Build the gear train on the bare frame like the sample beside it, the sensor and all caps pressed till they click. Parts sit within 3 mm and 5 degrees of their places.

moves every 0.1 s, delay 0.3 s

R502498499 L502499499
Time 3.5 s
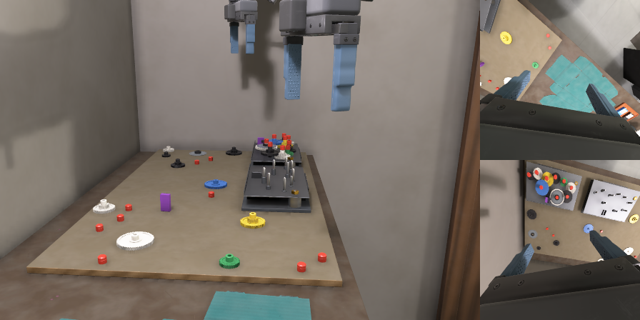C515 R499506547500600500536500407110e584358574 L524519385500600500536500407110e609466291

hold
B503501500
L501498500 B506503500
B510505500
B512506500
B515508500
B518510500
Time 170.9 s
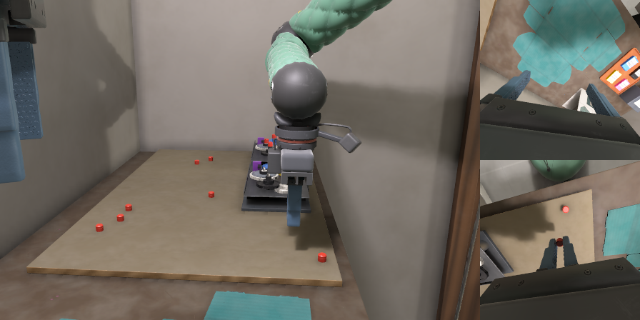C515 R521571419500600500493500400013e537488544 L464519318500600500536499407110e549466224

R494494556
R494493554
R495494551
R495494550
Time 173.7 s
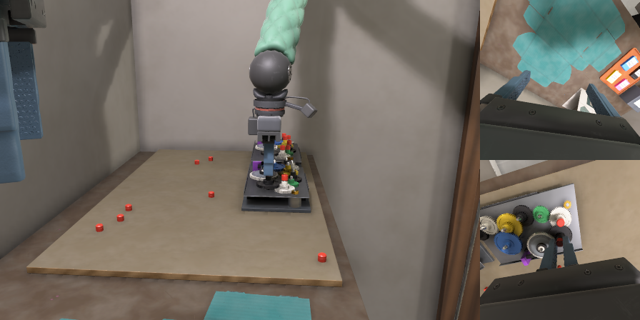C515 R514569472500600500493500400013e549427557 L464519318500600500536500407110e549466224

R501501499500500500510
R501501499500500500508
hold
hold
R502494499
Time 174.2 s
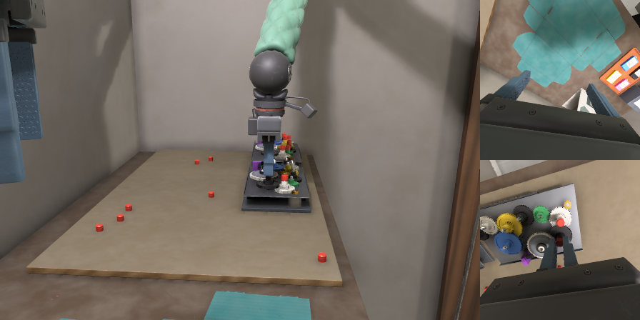C515 R514569472500600500493500400021e549427557 L464519318500600500536500407110e549466224

R503485497
R506482486
R511486468
R515494452
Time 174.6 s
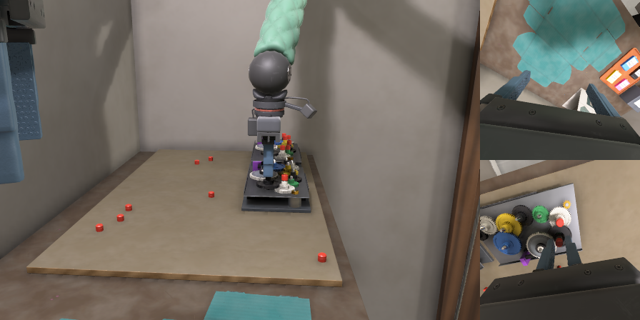C515 R514567471500600500493500400021e549426557 L464519318500600500536499407110e549466224

R516502447
R516507445500500500510
R518508444
R517508445
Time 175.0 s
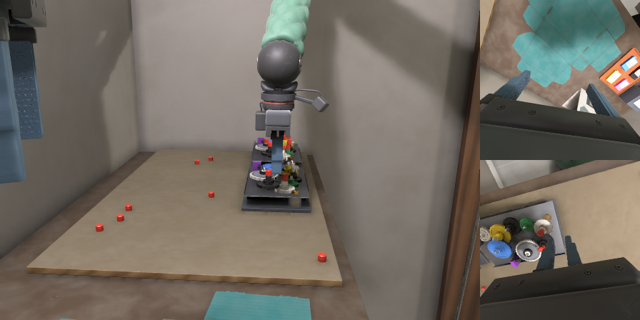C515 R519565455500600500493500400021e546441557 L464519318500600500536500407110e549466224

R518508444
R517508445e485581471
R518508444
R515507450
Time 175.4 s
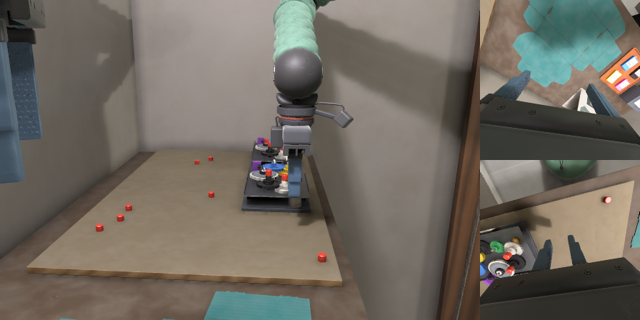C515 R526568432500600500493500400031e541474550 L464519318500600500536499407110e549466224

R513508459
R509509472
R506510484
R504507493
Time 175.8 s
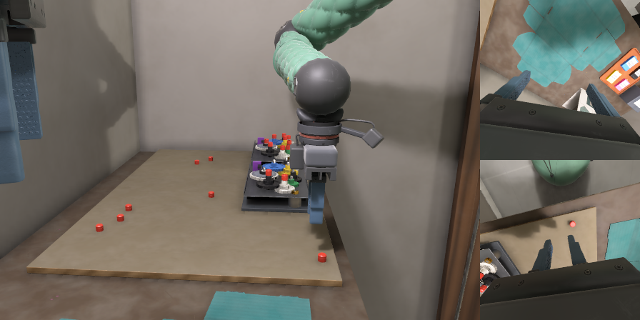C515 R532572412500600500493500400031e537503536 L464519318500600500536500407110e549466224

hold
R501500499
hold
hold
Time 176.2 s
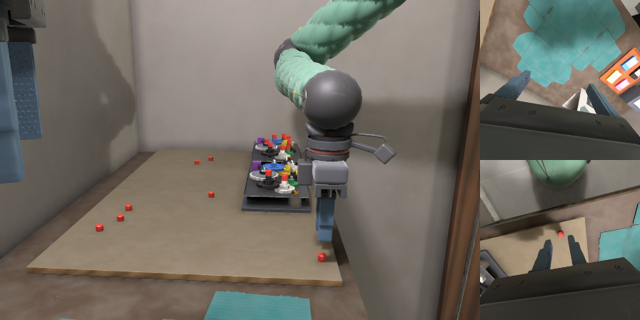C515 R534575407500600500493500400031e537509532 L464519318500600500536500407110e549466224

hold
R501506499
R502514498
R502519499
R501519499
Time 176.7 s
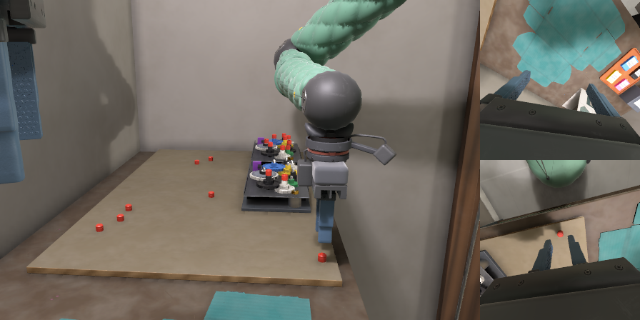C515 R534576407500600500494500400031e537509532 L464519318500600500536500407110e549466224

R501514499
R501509499
hold
hold
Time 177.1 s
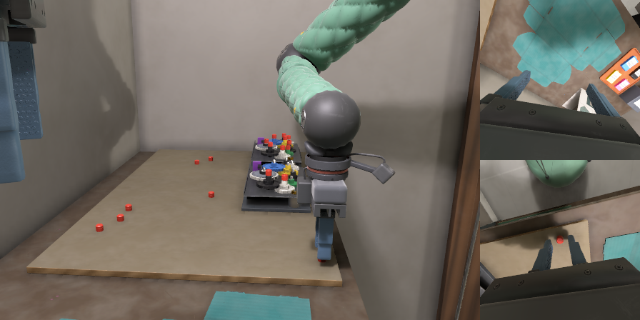C515 R534584407500600500494500400031e539512531 L464519318500600500536500407110e549466224

R502499500
R502499500500500501469
hold
R501499499
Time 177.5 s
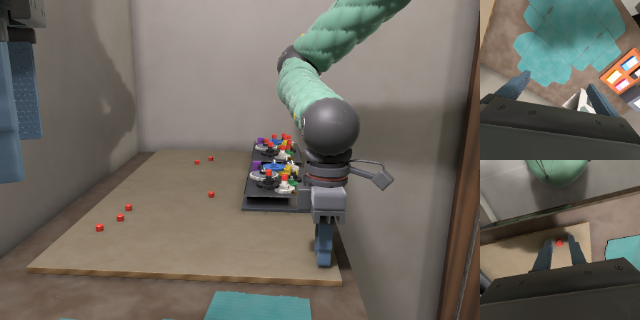C515 R534585407500600500494500400031e539513531 L464519318500600500536500407110e549466224

hold
hold
hold
hold
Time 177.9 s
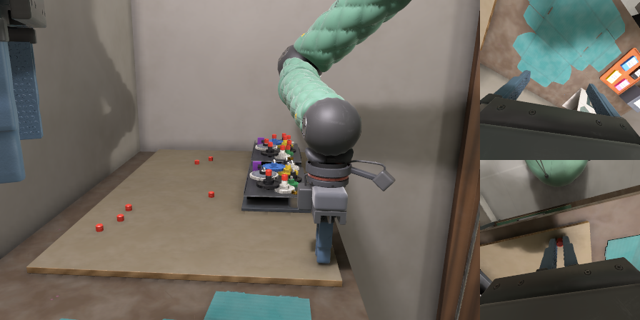C515 R534585407499600500494500400013e539513531 L464519318500600500536500407110e549466224

hold
R501491501
R501482505
R500473517
R499470531
R498473544
R498481550
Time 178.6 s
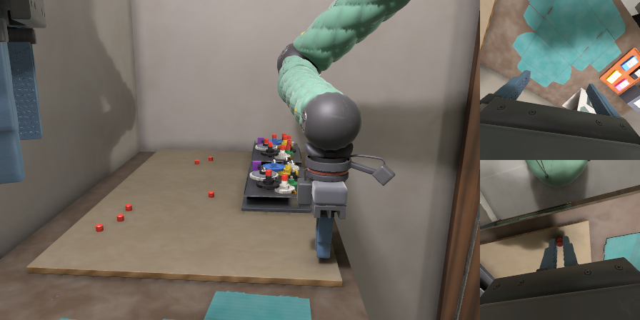C515 R534581408499600500494500400013e539508534 L464519318500600500536500407110e549466224

R496487554
R497490554
R497489555
R497488554
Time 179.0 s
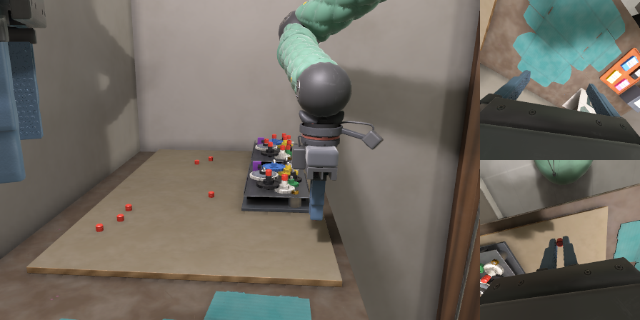C515 R532572427499600500493500400013e542479549 L464519318500600500536499407110e549466224

R497489554
R497490554
R497491553e512434500
R498494549
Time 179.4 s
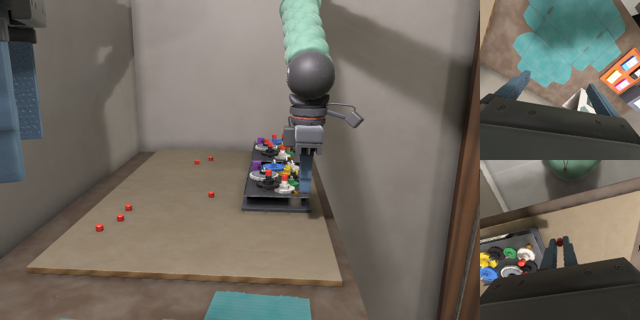C515 R530568449499600500494500400013e546443556 L464519318500600500536500407110e549466224

R498500541
R500506531
R500509518
R501508507
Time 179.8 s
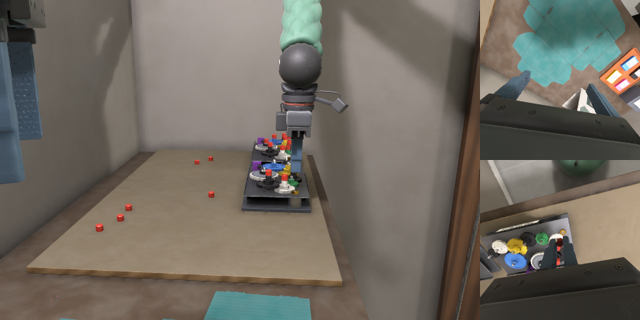C515 R528565472499600500494500400013e551418556 L464519318500600500536500407110e549466224

R501505501
hold
hold
hold
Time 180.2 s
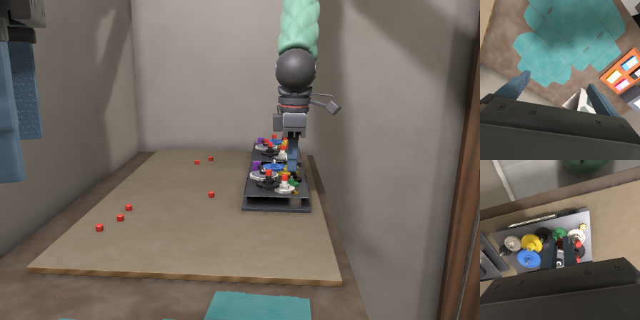C515 R528569477499600500494500400013e551418556 L464519318500600500536499407110e549466224

R502499500
R502501500
R502504500
R501506500
R501505500
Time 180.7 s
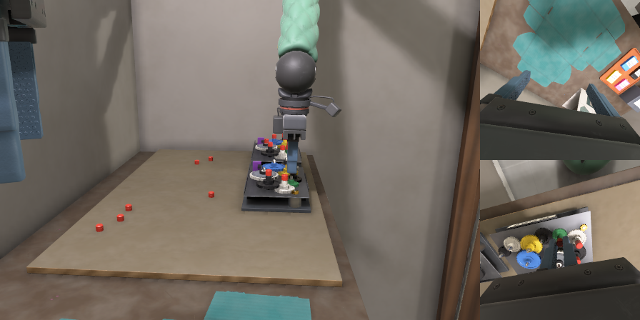C515 R528569477499600500494500400013e551418556 L464519318500600500536500407110e549466224

R502503500
R502502500
R501501499
R501501499
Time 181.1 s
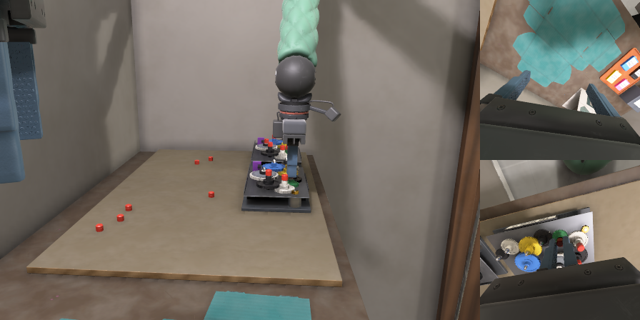C515 R528572478499600500494500400013e550421556 L464519318500600500536500407110e549466224

hold
hold
R501501500500500500510
R501501500500500500508
hold
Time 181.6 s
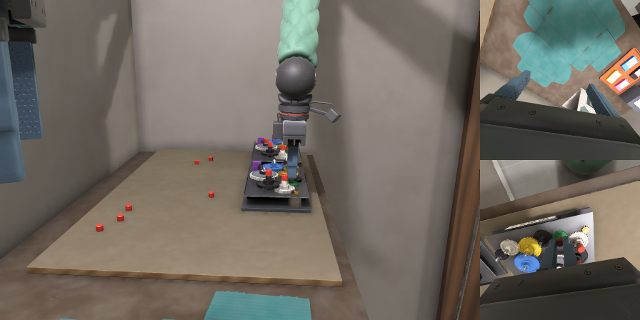C515 R528572477499600500494500400013e550421556 L464519318500600500536500407110e549466224

hold
R502493499
R501484499
R492476495
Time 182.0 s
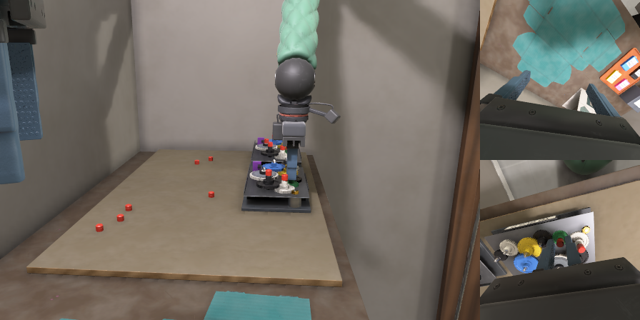C515 R528573478499600500494500400021e550422556 L464519318500600500536499407110e549466224

R477470489
R462475482
R452489479
R448502477
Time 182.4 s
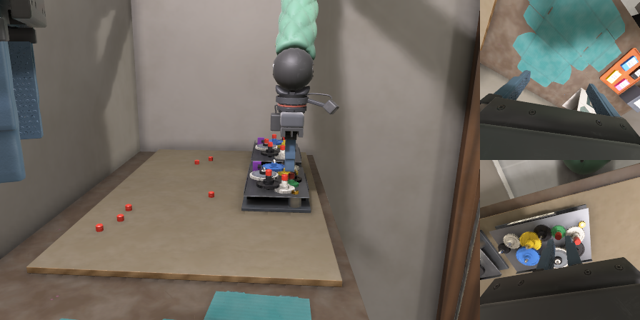C515 R523564475499600500494500400021e551416556 L464519318500600500536500407110e549466224

R446506477
R448507477500500500510
R447508476
R447507476
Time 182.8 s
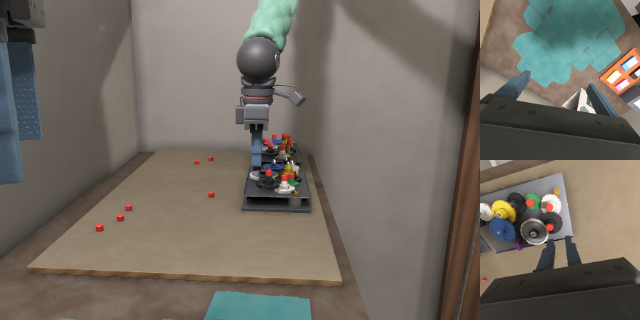C515 R502563466500600500493500400021e547431557 L464519318500600500536499407110e549466224

R447507476
R447507476
R446508476
R448508477
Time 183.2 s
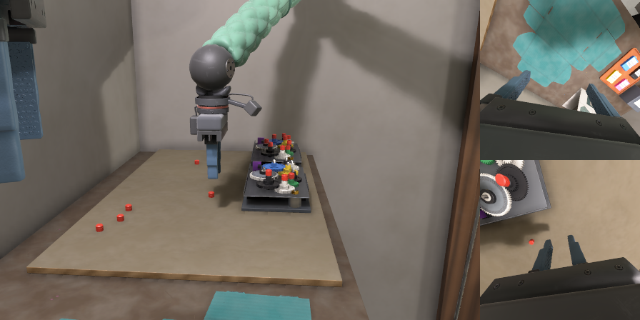C515 R480567457500600500493500400031e542458554 L464519318500600500536500407110e549466224

R448508477
R448508476e471551464
R448507476
R452506479
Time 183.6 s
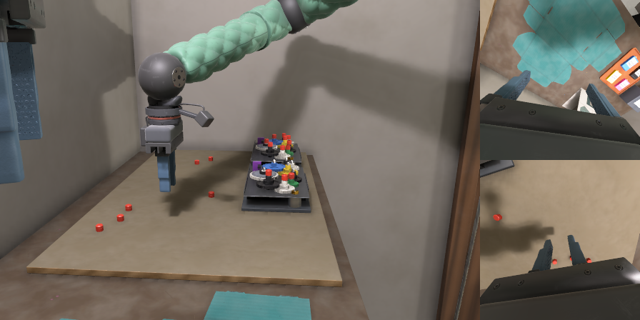C515 R458571447501600500494500400031e533482543 L464519318500600500536499407110e549466224

R460505482
R469503486
R481502492
R491500496
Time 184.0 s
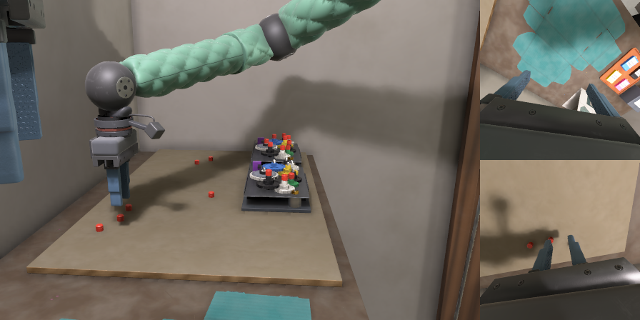C515 R437574438501600500494500400031e523497530 L464519318500600500536500407110e549466224

R497499498
hold
hold
hold
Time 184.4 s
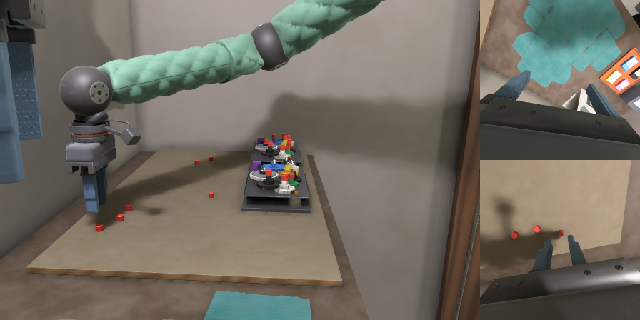C515 R432575435500600500494500400031e520500525 L464519318500600500536500407110e549466224

R502506499
R502514498
R503520498
R502519498
R502514499
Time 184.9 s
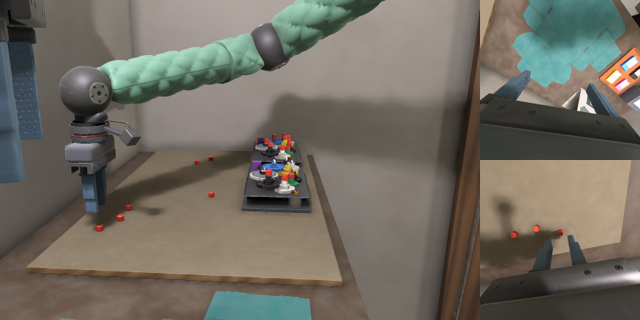C515 R432577435500600500494500400031e520502524 L464519318500600500536500407110e549466224

R501508500
R501502500
hold
hold
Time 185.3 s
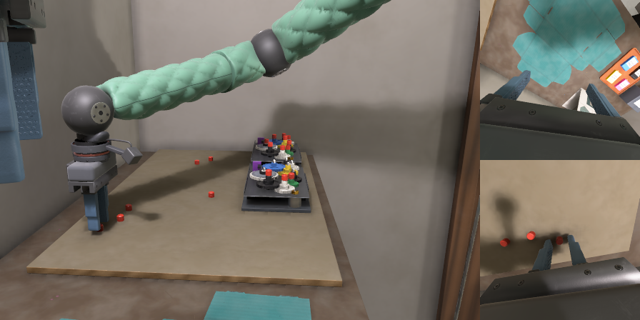C515 R432585434500600500494500400031e520505523 L464519318500600500536500407110e549466224

R501498500500500500469
hold
hold
R502498499
hold
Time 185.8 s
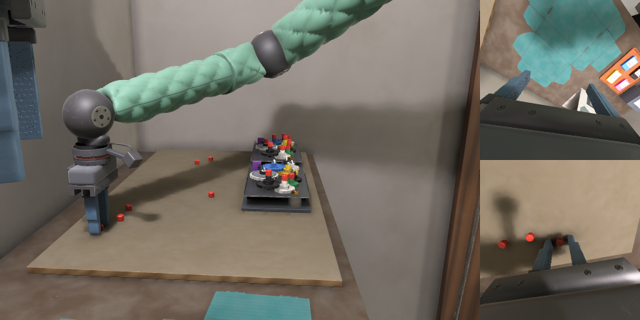C515 R432585435500600500494500400020e520505523 L464519318500600500536500407110e549466224

hold
hold
hold
R502491500
